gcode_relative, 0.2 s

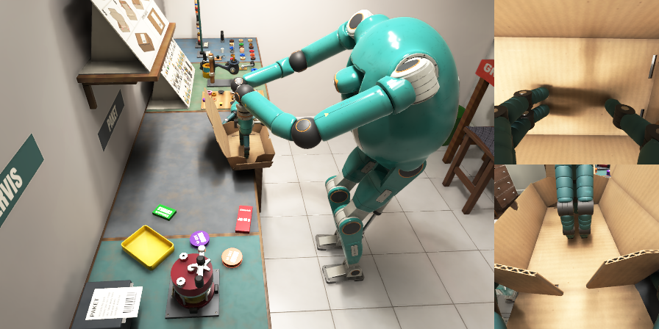R 518 -95 23, -6 87 -49, 100 7 0, 126, tips 0 -92 134, 12 95 134, -12 92 135. L 513 19 25, -1 -1 -100, -5 100 -1, 67, tips 0 43 145, 12 -41 146, -12 -41 146. Base. Camera 550 1109 838, -3 -77 -63, -100 4 0

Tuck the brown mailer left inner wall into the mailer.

T1 M100 (thumb) 0.0 2.2 1.4
T1 M100 (index) 0.0 -6.4 2.3
T1 M100 (middle) 0.0 -2.8 0.5
T2 G91 G1 X-0.3 Y0.2 Z31.4 A0.0 B0.0 C0.0 S69.3
T2 M100 (index) 0.0 -0.9 -0.1
T2 M100 (middle) 0.0 -1.1 0.0
